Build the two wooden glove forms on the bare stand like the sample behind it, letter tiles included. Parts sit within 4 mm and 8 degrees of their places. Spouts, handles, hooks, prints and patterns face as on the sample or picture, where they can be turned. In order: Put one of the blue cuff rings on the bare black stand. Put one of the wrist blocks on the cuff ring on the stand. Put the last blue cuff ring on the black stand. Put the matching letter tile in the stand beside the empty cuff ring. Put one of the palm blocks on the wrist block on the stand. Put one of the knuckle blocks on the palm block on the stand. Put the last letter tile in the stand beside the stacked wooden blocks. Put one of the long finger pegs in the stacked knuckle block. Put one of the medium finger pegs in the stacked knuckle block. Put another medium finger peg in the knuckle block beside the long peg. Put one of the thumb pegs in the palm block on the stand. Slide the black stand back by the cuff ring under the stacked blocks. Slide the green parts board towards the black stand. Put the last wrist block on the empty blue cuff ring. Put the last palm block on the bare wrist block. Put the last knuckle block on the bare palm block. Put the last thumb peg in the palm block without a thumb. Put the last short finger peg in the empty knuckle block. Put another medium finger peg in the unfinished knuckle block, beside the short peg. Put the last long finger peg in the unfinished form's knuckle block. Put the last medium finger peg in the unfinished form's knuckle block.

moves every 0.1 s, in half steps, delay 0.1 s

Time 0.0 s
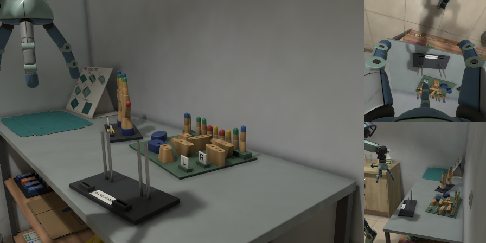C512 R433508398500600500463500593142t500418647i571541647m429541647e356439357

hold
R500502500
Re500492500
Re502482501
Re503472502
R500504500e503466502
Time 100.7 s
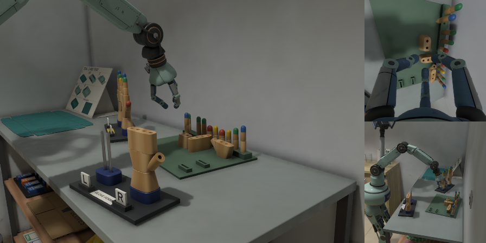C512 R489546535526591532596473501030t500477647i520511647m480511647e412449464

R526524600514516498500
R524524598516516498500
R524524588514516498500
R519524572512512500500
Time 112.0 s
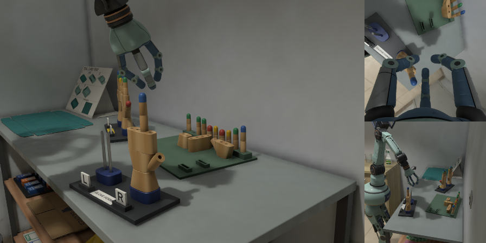C512 R480518451534590528591476466029t500477646i519511646m481512646e381419425

R520536600504510494500
R522536600504510494500
R522536602504510494500
R522538602504510494500
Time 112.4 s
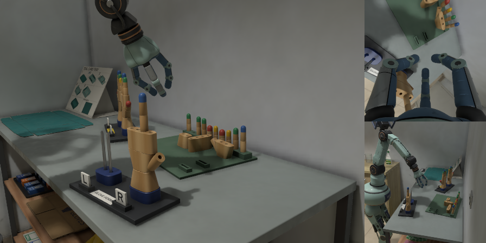C512 R484526473540588527587473458030t500477646i520511646m480512646e389423432

R522536600504508494500
R522536600504508494500
R522538602504510494500
R522538602504510494500
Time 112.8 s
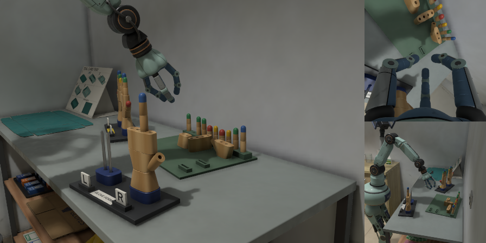C512 R489534496545585526583471452030t500477646i520511646m480512646e398429442

R522536602506508492500
R522536602506508492500
R522536600504510494500
R522538600504510494500
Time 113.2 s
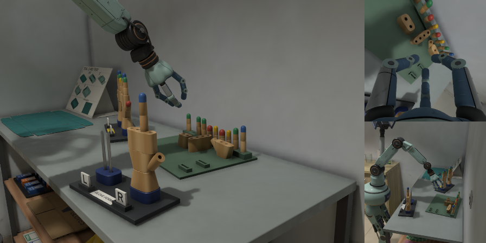C512 R494542518551582525578469445030t500477646i520511646m480512646e405438456

R522538600506508494500
R524538600506508492500
R524536598506510492500
R524536600506510494500
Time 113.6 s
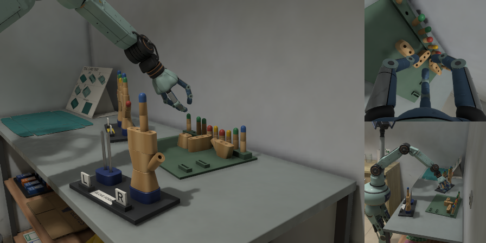C512 R499550540556579524572467439030t500477646i520511646m480512646e411453470

R522534596504508494500
R519532582504506494500
R519528564504504494500
R517520536
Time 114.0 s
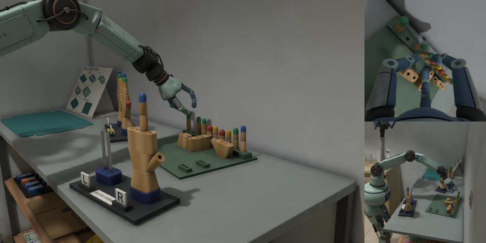C512 R503557560560576523567467434030t500477646i520511646m480512646e414472483

R514516514
hold
hold
hold
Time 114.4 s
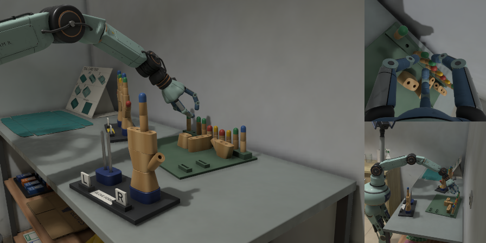C512 R506560563561575523567466434030t500477646i520511646m480512646e415480486

hold
hold
R510512502
R518522506502502500500
R522528508
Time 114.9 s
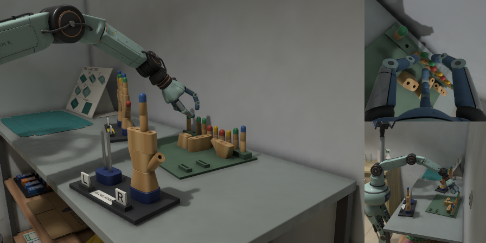C512 R506560563561575523567466434030t500477646i520511646m480512646e416481487

R522526510
R518522508
R512514504
R506506502
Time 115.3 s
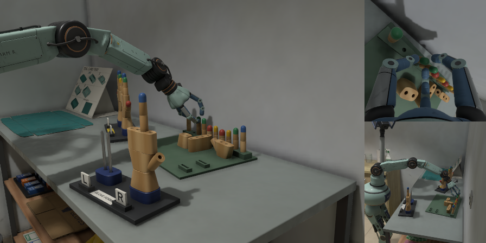C512 R511566565561575523566467433030t500477646i520511646m480512646e418491488

hold
hold
Rt500505500i495498500m504497500
Rt500503500i498499500m501499500
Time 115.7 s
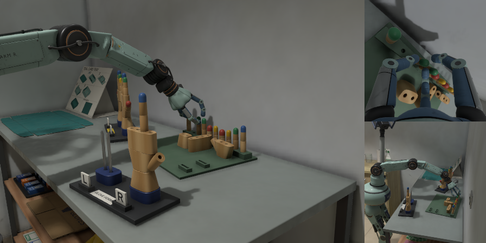C512 R512567565562575524566467433030t500477646i520511646m480512646e418493488

Rt500504499i494497498m505496498
Rt500504500i496498500m504498500
Rm503498501
Rt500503501i498499501m502499501
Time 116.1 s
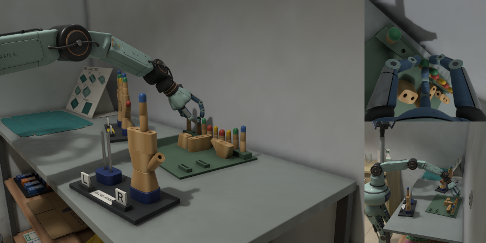C512 R512567565562575524566467433019t500482646i515509646m485509646e418493488

Rt500504500m503498500
Rt500501500m501499500
Rt500503498i495497497m505497497
Rt500506497i490494495m509495495
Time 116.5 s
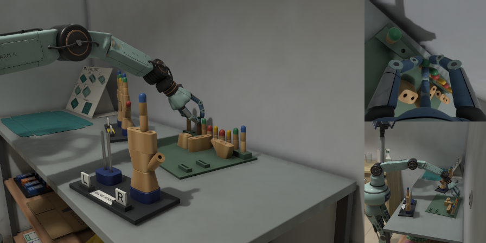C512 R511567565562575524566467433017t500484647i515509647m486508647e418493488

Ri491494495
hold
Rt500506497
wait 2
R500486500t500511495i486492493m513492493
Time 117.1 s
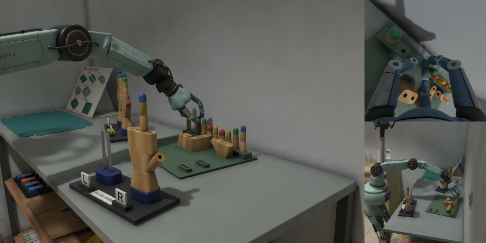C512 R511567565562575524566467433015t500485646i514508646m487508646e418493488

R500468500t500517490i479487486m521488486
R500454500t500519490i477486485m523487485
R500446496500498500500i478487485
R496430484498496502500
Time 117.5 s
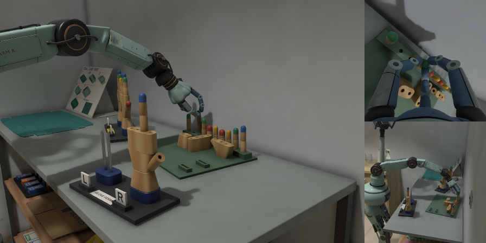C512 R511559565562575524566467433013t500486646i512507645m488507645e418489487

R493418468498494502500m522487485
R487418446496490504500t500519489i478487484m523486484
R483430424494486504500t500518490i479487486m521487485
R480446410494484504500t500520489i477486484m524486483
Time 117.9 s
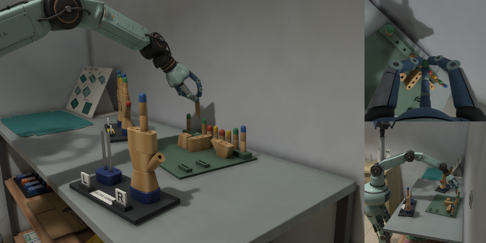C512 R509543556559577526571467438012t500486646i512507645m488507646e416471481

R478460402494482506500t500522487i474485481m527484480
R478468398494482508500t500524485i472483478m529483477
R478472396496482506500
R478474396496480506500
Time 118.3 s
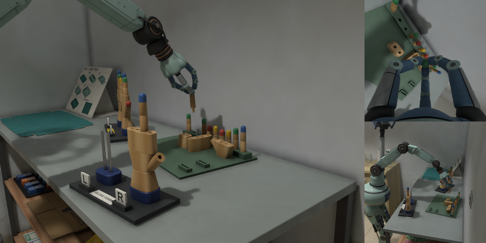C512 R504534535552579531580467449012t500486646i512507645m488507645e412450466

R478474396494480506500
R478474398494480506500
R478474398496480504500
R478474398498480504500
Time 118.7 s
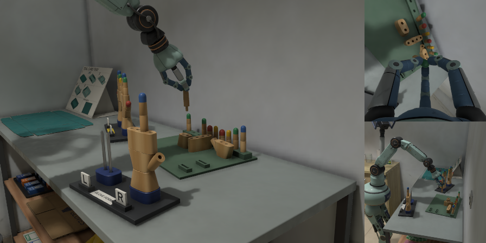C512 R499528513545582536587468463012t500486645i512507645m488507645e406437451

R478474396498480504500
R480474398498478504500
R480474398498478504500
R478474398498480504500
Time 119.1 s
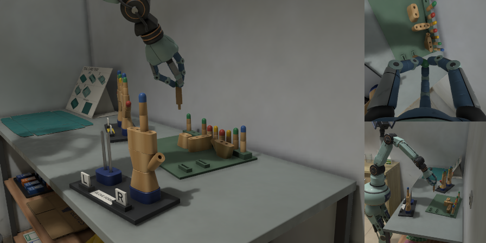C512 R495523493538583541592469475012t500486645i512507645m488507645e400429439

R478474396498480502500
R478474396498478502500
R480476398498478502500
R480474396500478502500
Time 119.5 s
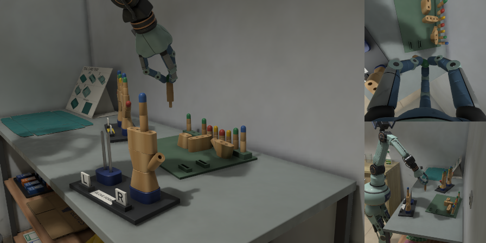C512 R489516468530584546595470492012t500486645i512507645m488507645e394424429

R480476396500480502500
R478476394500480502500
R478482396500478502500
R480500398500478502500
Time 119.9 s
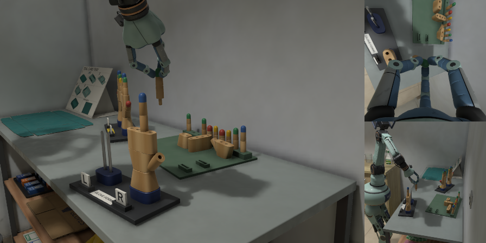C512 R484511445522583551595471507012t500486645i512507645m488507645e391422422

R482520404500482502500
R489540434500488502500
R493552466500492502500t500522487i475485482m526483480
R498544488t500520489i478487485m523485483
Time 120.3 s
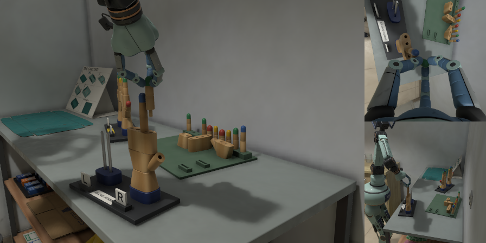C512 R480516429515583554594471518012t500486645i512507645m488507645e395424416

R500526496t500517490i481489487m520487486
R500512498i481488488
R500504500
hold
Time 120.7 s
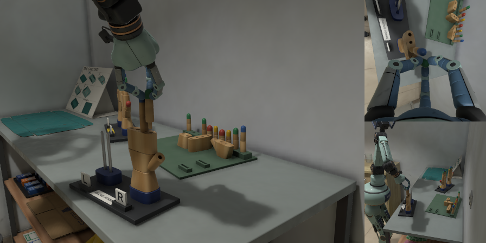C512 R480521428514583554594472519012t500486646i512507645m488507646e398425414

hold
hold
R500506500500500498500
R500510502
R500512502
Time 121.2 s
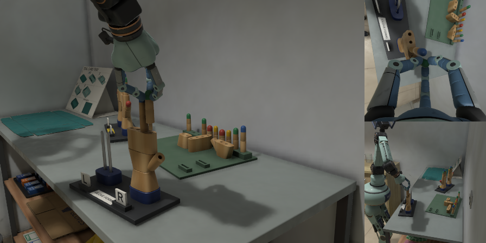C512 R480522428515583554594471519012t500486646i512507645m488507645e398425415

R500510500
R500510500
R500510500
R500512500t500519489i478487485m522485484
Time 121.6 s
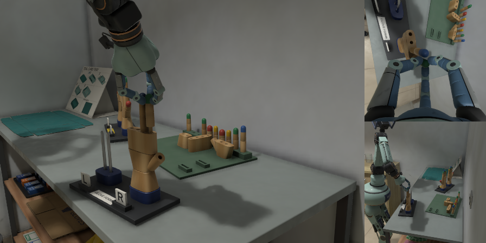C512 R480524428515583554594471519012t500486645i512507645m488507645e399426414

R502514500t500522487i475485482m525483481
Rt500524485i472484479m527481478
Rt500525484i471483477m529481476
hold
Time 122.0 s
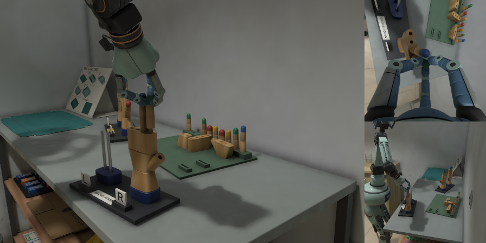C512 R480525428515583554594471518012t500487645i512508645m488507645e400426414

hold
Ri471482477m529480475
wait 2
R500514502
R498522502
R498526502
R500530502i469482475m530481475
